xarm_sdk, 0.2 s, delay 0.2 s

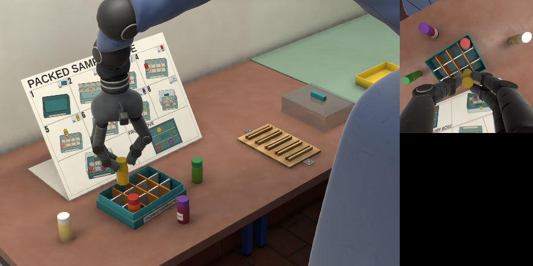R 645 332 116, 1 -1 -100, 25 97 -1, 15, tips 0 -20 176, 15 18 178, -15 18 178. Camera -566 768 916, 77 -40 -50, -47 -88 -2
arm.set_servo_cartesian([645.3, 332.1, 116.3, -179.6, 0.4, 165.6])
arm.set_gripper_position(85)
arm.move_thumb(0.0, -19.8, 176.2)
arm.move_index(15.2, 17.7, 177.7)
arm.move_middle(-15.2, 18.3, 177.9)

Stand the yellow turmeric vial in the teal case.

arm.set_servo_cartesian([646.2, 331.6, 107.8, -179.5, 0.4, 165.6])
arm.set_gripper_position(3)
arm.move_thumb(0.0, -12.7, 174.1)
arm.move_index(15.2, 11.8, 175.7)
arm.move_middle(-15.2, 11.2, 175.5)
